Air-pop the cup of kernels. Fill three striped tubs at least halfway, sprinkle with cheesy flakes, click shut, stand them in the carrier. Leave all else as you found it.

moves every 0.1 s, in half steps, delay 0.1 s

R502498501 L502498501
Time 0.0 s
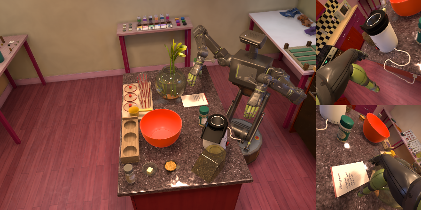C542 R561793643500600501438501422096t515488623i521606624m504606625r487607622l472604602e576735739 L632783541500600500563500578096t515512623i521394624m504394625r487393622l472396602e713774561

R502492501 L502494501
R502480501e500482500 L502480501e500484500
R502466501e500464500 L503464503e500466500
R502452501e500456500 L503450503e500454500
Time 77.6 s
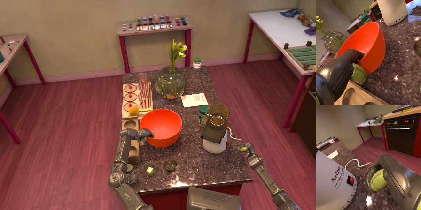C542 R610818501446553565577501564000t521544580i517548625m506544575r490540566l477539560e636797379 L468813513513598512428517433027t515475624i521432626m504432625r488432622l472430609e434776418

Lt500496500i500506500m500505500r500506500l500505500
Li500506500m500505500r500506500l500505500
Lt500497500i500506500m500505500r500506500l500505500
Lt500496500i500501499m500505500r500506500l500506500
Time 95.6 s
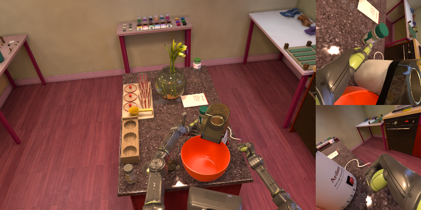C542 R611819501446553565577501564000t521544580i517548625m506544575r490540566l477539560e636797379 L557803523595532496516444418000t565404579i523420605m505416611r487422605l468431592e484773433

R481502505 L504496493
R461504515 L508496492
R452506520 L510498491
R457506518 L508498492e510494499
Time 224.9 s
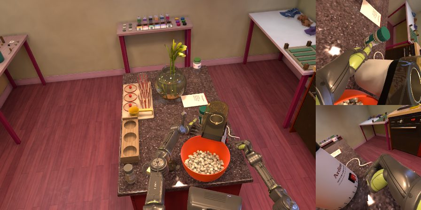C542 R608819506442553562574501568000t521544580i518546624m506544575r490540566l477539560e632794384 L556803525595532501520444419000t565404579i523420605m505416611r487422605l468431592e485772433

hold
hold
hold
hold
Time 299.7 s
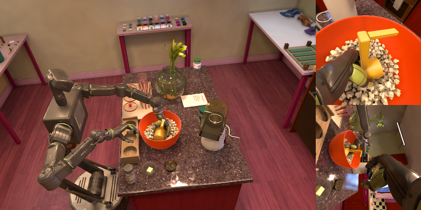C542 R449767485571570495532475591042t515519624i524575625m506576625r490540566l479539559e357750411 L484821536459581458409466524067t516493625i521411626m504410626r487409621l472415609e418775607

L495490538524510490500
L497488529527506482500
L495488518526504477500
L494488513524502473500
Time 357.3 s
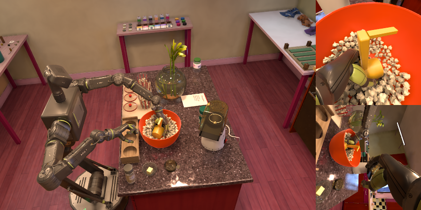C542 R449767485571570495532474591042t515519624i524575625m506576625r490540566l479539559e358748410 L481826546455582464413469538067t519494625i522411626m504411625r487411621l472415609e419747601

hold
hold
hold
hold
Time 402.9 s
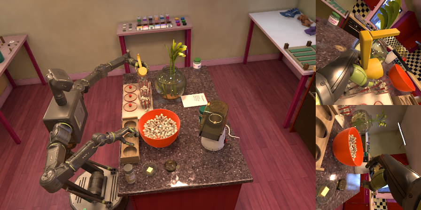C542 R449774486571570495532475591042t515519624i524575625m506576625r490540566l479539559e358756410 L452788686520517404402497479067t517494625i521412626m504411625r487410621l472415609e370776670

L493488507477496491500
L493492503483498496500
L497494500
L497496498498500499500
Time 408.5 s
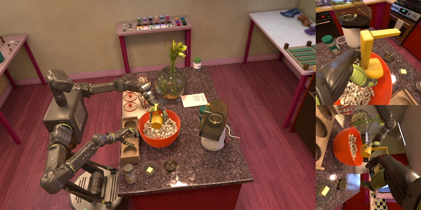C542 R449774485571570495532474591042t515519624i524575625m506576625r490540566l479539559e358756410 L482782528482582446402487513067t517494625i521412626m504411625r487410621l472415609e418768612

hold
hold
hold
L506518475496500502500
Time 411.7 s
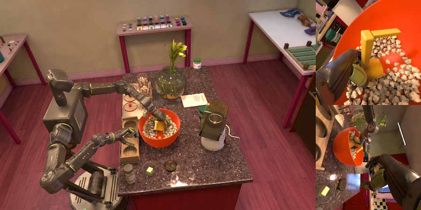C542 R449774485571570495532474591042t515519624i524575625m506576625r490540566l479539559e358756410 L485819553492599508402491519067t517494625i521412626m504411625r487410621l472415609e417775616

L498478506532488493500e511466456
L497466508529488496500
L497452508528488498500
L499444502528494498500
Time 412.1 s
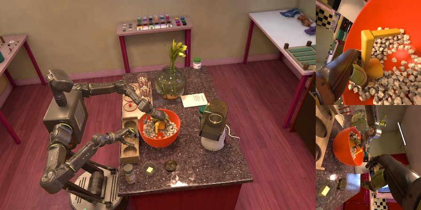C542 R449775485571570495532475591042t515519624i524575625m506576625r490540566l479539559e358756410 L485814555495595531401493509067t517494625i521412626m504411625r487410621l472415609e419768607

L498444496531500497500
L497444493533502499500
L496444492533502499500
L497452493528502498500
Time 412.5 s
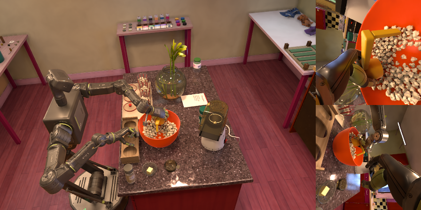C542 R449774485571570495532475591042t515519624i524575625m506576625r490540566l479539559e358756410 L485802555496585552400493504067t517494625i521412626m504411625r487410621l472415609e420760596

L498464496521502498500
L497480500511502498500
hold
hold
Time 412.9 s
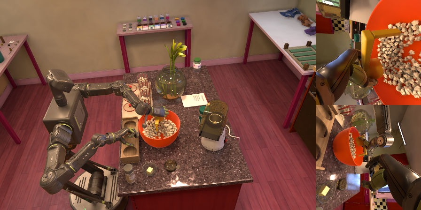C542 R449774485571570495532474591042t515519624i524575625m506576625r490540566l479539559e358756411 L485794554498576565400494504067t517494625i521412626m504411625r487410621l472415609e419756588

hold
hold
hold
hold
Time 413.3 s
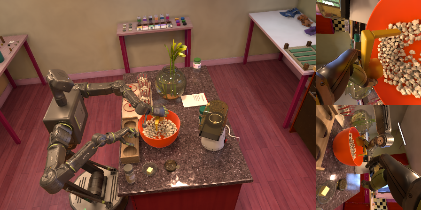C542 R449774485571570495532475591042t515519624i524575625m506576625r490540566l479539559e358756411 L485794555498576565400494505067t517494625i521412626m504411625r487410621l472415609e419756589

hold
hold
hold
hold
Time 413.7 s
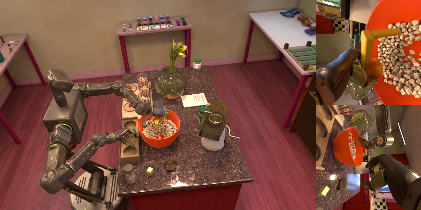C542 R449774485571570495532474591042t515519624i524575625m506576625r490540566l479539559e358756411 L485794554498576565400494505067t517494625i521412626m504411625r487410621l472415609e419756588

L498484506496504502500
L496466512490508503500
L489450529486510502500
L481446545483512503500e495472580
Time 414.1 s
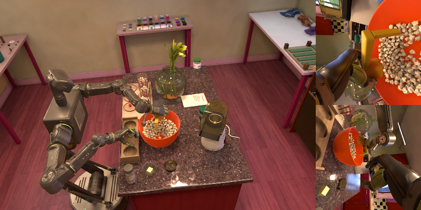C542 R449774485571570495532474591042t515519624i524575625m506576625r490540566l479539559e358756411 L485791555499578563401493508067t517494625i521412626m504411625r487410621l472415609e419754591

L467460568486510502500e492476595
L453480582490506503500
L444494590493502503500
L442498594
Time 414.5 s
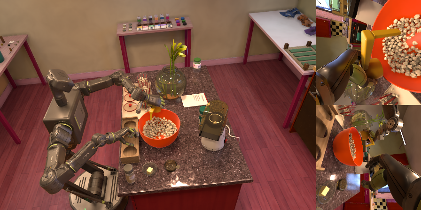C542 R449774485571570495532475591042t515519624i524575625m506576625r490540566l479539559e358756411 L479784568502583555402492516067t517494625i521412626m504411625r487410621l472415609e417750613

L441502595497500500500
L441502595496500502500
L442502596e448508595
L442502596498500503500e441504588
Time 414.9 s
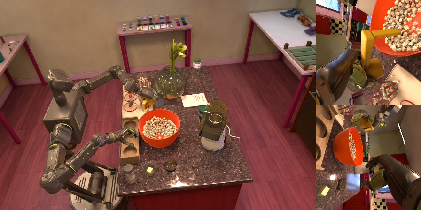C542 R449774485571570495532474591042t515519624i524575625m506576625r490540566l479539559e358756410 L466784588502585552402492517067t517494625i521412626m504411625r487410621l472415609e409753636

L445502596496500502500
L450504599493500503500
L462504603490500503500
L475510605488500504500
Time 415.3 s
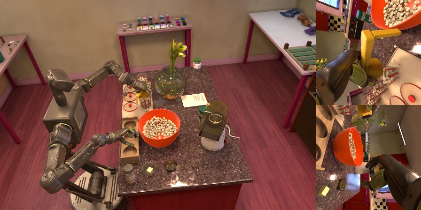C542 R449774485571570495532474591042t515519624i524575625m506576625r490540566l479539559e358756410 L455785609501587549402491518067t517494625i521412626m504411625r487410621l472415609e394756655

L486512607485498504500
L490514605482498505500
L492510587478500504500
L496506565474500506500
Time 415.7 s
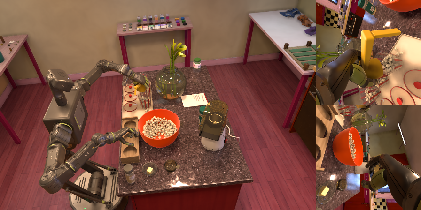C542 R449774486571570495532475591042t515519624i524575625m506576625r490540566l479539559e358756410 L451788631498592539402490518067t517494625i521412626m504411625r487410621l472415609e375761668

L498502538470498508500e469502513
L500500517467496506500e481496506
L503498507464496506500
L503500507464496506500
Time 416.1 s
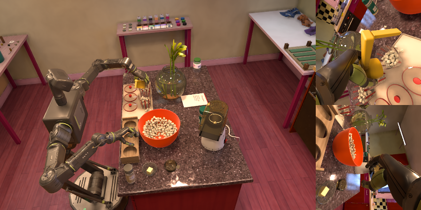C542 R449774486571570495532475591042t515519624i524575625m506576625r490540566l479539559e358755410 L451790640493598518402490519067t517494625i521412626m504411625r487410621l472415609e367761672

L501500508465496508500
L500502510465496508500
L502502511464496506500
L502502514464496506500
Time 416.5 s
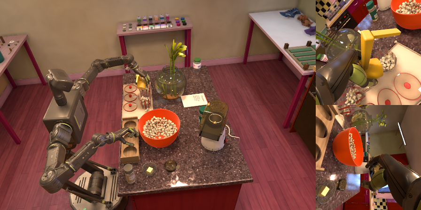C542 R449774486571570495532475591042t515519624i524575625m506576625r490540566l479539559e358756410 L452791641487599490403489519067t517494625i521412626m504411625r487410621l472415609e365763673

L502502514464496506500
L502504514462496505500
L501504516463496504500
L501502516465496505500
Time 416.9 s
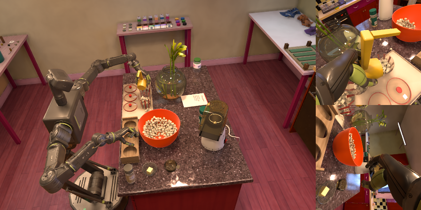C542 R449774486571570495532475591042t515519624i524575625m506576625r490540566l479539559e358756410 L453792643483591463402490520067t517494625i521412626m504411625r487410621l472415609e365765673

L501500516465498505500
L501502516464498506500
L501502516464496506500
L501500516463496504500
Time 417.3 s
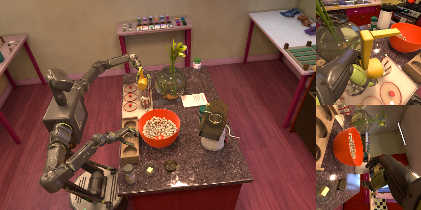C542 R449774486571570495532475591042t515519624i524575625m506576625r490540566l479539559e358756410 L453792646480577439402491520067t517494625i521412626m504411625r487410621l472415609e366767672

L500500517463496504500
L500498517463496504500
L501498516463498504500
L501498516465498505500
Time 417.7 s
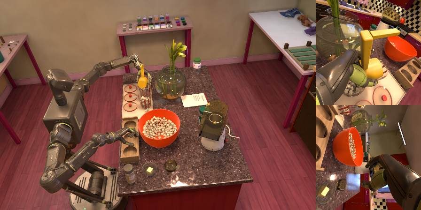C542 R449774486571570495532475591042t515519624i524575625m506576625r490540566l479539559e358756410 L454791649480556420402494519067t517494625i521412626m504411625r487410621l472415609e369771671

L500496514465496505500
L499496516463496504500e525532486
L499494516463496504500e527538482
L500494514463496504500e524536480
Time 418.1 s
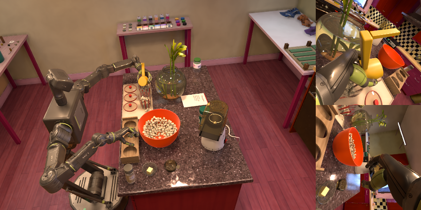C542 R449774486571570495532475591042t515519624i524575625m506576625r490540566l479539559e358756410 L455790653481532407402496518067t517494625i521412626m504411625r487410621l472415609e373776669

L498490513464498502500e528532478
L498488513467498501500e527526480
L499490509474498502500e517518483
L498492503482498502500
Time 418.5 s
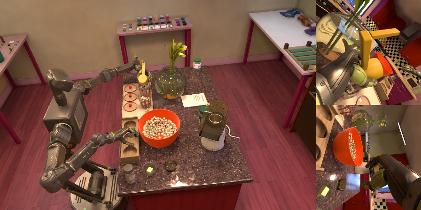C542 R449774486571570495532475591042t515519624i524575625m506576625r490540566l479539559e358756410 L455788656483505402401498517067t517494625i521412626m504411625r487410621l472415609e379783664

hold
hold
hold
hold
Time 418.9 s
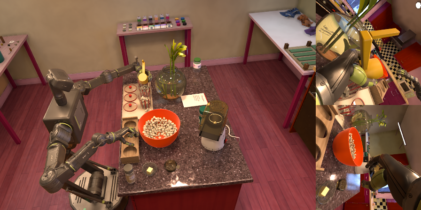C542 R449774486571570495532475591042t515519624i524575625m506576625r490540566l479539559e358756410 L455787657484497401401499516067t517494625i521412626m504411625r487410621l472415609e380785663

hold
L498496496
L498494496
hold
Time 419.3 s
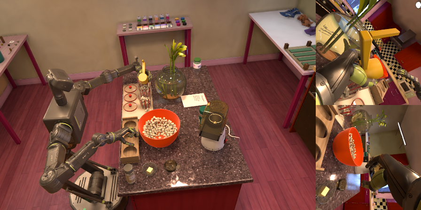C542 R449774486571570495532475591042t515519624i524575625m506576625r490540566l479539559e358756410 L455787657484497401401499516067t517494625i521412626m504411625r487410621l472415609e379785663

hold
hold
L497494493508502499500
L498490489518502498500
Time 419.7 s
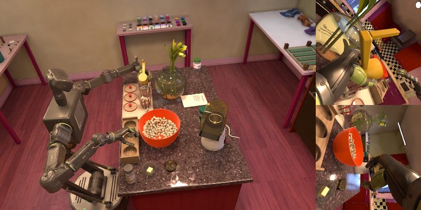C542 R449774486571570495532475591042t515519624i524575625m506576625r490540566l479539559e358756410 L455786657484497401401499516067t517494625i521412626m504411625r487410621l472415609e379785664

L498486486528504498500e491488506
L497484483535504495500e490484510
L497482481538504495500
L497484481537504496500
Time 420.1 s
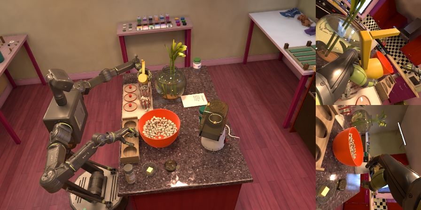C542 R449774486571570494532475591042t515519624i524575625m506576625r490540566l479539559e358756410 L455785654481517403402498518067t517494625i521412626m504411625r487410621l472415609e377782665

L497484481537504496500
L498484479537506496500
L499482477538506495500
L499482470538504495500
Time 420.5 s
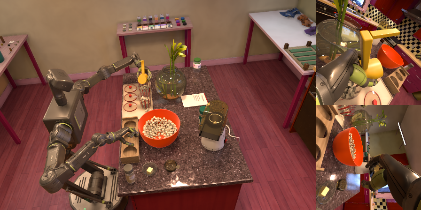C542 R449774486571570494532475591042t515519624i524575625m506576625r490540566l479539559e358756410 L455783651479543412402495521067t517494625i521412626m504411625r487410621l472415609e375777668

L500484444535504495500
L501486415533506494500
L503486397533506494500
L504486390533506494500e512484496
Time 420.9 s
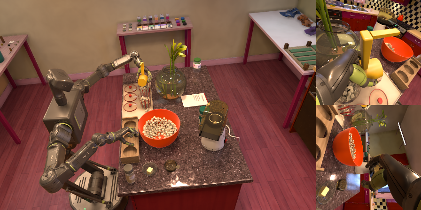C542 R449774486571570494532475591042t515519624i524575625m506576625r490540566l479539559e358756410 L455782640478566428403493523067t517494625i521412626m504411625r487410621l472415609e372774669

L504486386532506493500
L504486386529506493500
L506488387529504493500
L509490389528504495500
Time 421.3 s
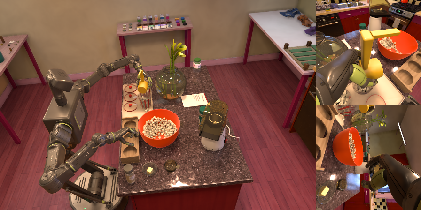C542 R449774486571570494532475591042t515519624i524575625m506576625r490540566l479539559e358756410 L457780616478582447404491526067t517494625i521412626m504411625r487410621l472415609e377771667

L519494393516502499500
L528498397503498502500
L534502399498494506500
L536502400495494507500e559494444
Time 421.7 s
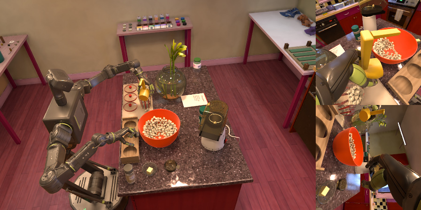C542 R449774485571570495532475591042t515519624i524575625m506576625r490540566l479539559e358756410 L461780593479589459404489525067t517494625i521412626m504411625r487410621l472415609e391770658

L537502402494494505500e558490438
L537502402495494504500
L536502400495494504500
L537502402494494505500
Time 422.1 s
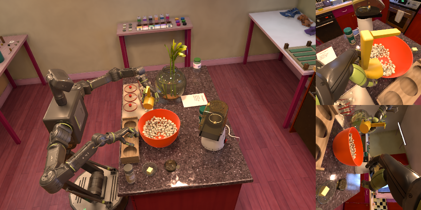C542 R449774485571570495532475591042t515519624i524575625m506576625r490540566l479539559e358756410 L469781571477586455403485521067t517494625i521412626m504411625r487410621l472415609e404768644

L537502402494494505500
L536504403494494505500
L537504402494494505500
L537502402495494504500
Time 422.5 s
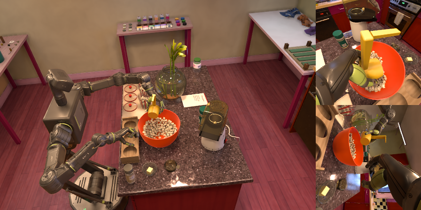C542 R449774485571570495532475591042t515519624i524575625m506576625r490540566l479539559e358756410 L478782549475583451403481518067t517494625i521412626m504411625r487410621l472415609e414767626

Re502496501 L533504404495494504500e522474406
L531510410494494505500e515476405
L519534435493496510500
L501566460490500515500
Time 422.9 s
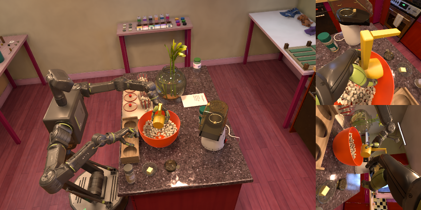C542 R449774485571570495532474591042t515519624i524575625m506576625r490540566l479539559e358755410 L486783527473580447404477515067t517494625i521412626m504411625r487410621l472415609e419763605

L491588481489502516500
L485590494490504518500
L486556500492504511500
L493516500
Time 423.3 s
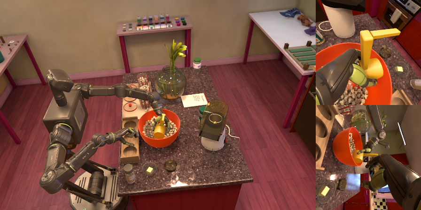C542 R449774485571570495532475591042t515519624i524575625m506576625r490540566l479539559e358755411 L485800521462572442408467518067t517494625i521412626m504411625r487410621l472415609e419773599

L497496500500500500500
hold
hold
L497498505
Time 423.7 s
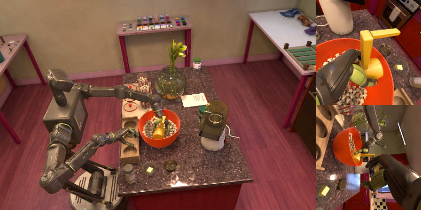C542 R449774485571570495532474591042t515519624i524575625m506576625r490540566l479539559e358755410 L484802520461571441408465520067t517494625i521412626m504411625r487410621l472415609e419774599

hold
hold
L492524504495502504500
L487550508493504507500
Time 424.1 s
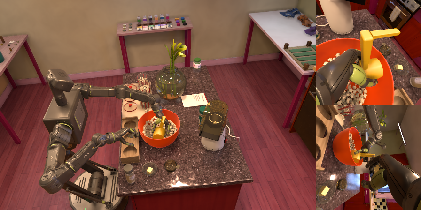C542 R449774485571570495532475591042t515519624i524575625m506576625r490540566l479539559e358755411 L484803520461571441408465520067t517494625i521412626m504411625r487410621l472415609e419774599

L485558514491504509500
L486552517491502509500
L484550523495502507500e493528517
L482544529499502504500
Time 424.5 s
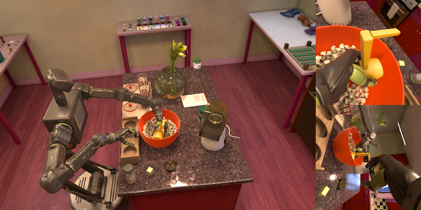C542 R449774485571570495532474591042t515519624i524575625m506576625r490540566l479539559e358755411 L482814522455564438411461524067t517494625i521412626m504411625r487410621l472415609e418783601

L480534535505502503500
L480522539512504501500
L482510546517510500500
L484502550520514499500
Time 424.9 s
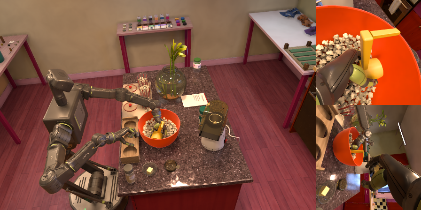C542 R449774485571570495532474591042t515519624i524575625m506576625r490540566l479539559e358755410 L478822529452565441413458524067t517494625i521412626m504411625r487410621l472415609e416787607

L489498554519516501500
L494496554516518501500
L497496554516518501500
L498492548519516501500
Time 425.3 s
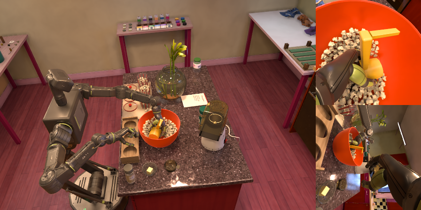C542 R449774485571570495532474591042t515519624i524575625m506576625r490540566l479539559e358755410 L476823541446572457416454528067t517494625i521412626m504411625r487410621l472415609e417783610

L502488536522512493500
L503484524526510484500
L501482516526508477500
L502482511524508473500e499476519
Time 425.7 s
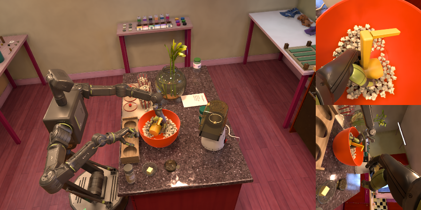C542 R449774485571570495532474591042t515519624i524575625m506576625r490540566l479539559e358755410 L477821549446580475416453529067t517494625i521412626m504411625r487410621l472415609e418778610

L501484508525506471500
L503484507525504471500
L504488505526504474500
L507490505528502478500
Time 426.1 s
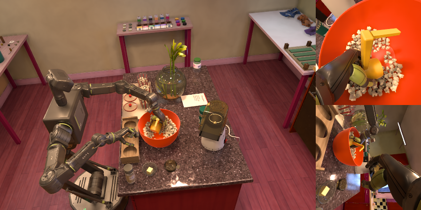C542 R449774485571570495532475591042t515519624i524575625m506576625r490540566l479539559e358755410 L478819552464593493409466525067t517494625i521412626m504411625r487410621l472415609e418773614

L505490503531498480500
L507486505531496483500
L507484505534494487500
L507480507532492489500
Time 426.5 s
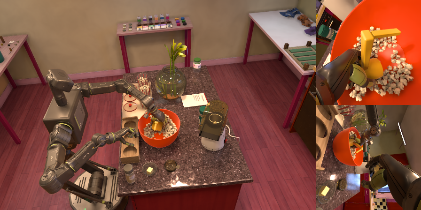C542 R449774485571570495532474591042t515519624i524575625m506576625r490540566l479539559e358755410 L481817553478597515405476518067t517494625i521412626m504411625r487410621l472415609e419769610

L509466509530490489500
L511454508530492489500
L506446502531496487500
L501444496531502487500e499460453
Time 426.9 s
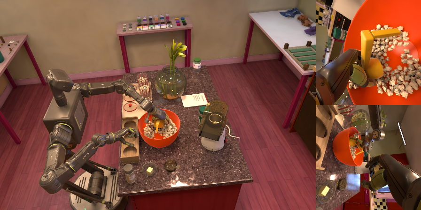C542 R449774485571570495532475591042t515519624i524575625m506576625r490540566l479539559e358755411 L484811556485592536402482506067t517494625i521412626m504411625r487410621l472415609e420763601

L499442494532504489500e496458451
L497444493532506489500
L497456493527504490500
L498466496520504492500
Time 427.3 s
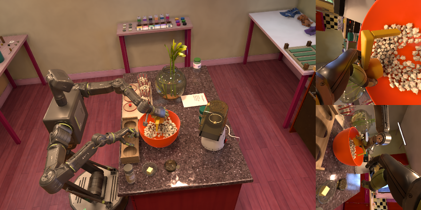C542 R449775485571570495532475591042t515519624i524575625m506576625r490540566l479539559e358755411 L485799555494581558401489505067t517494625i521412626m504411625r487410621l472415609e419754592

L497480500511502495500
hold
hold
L499498502500500500500
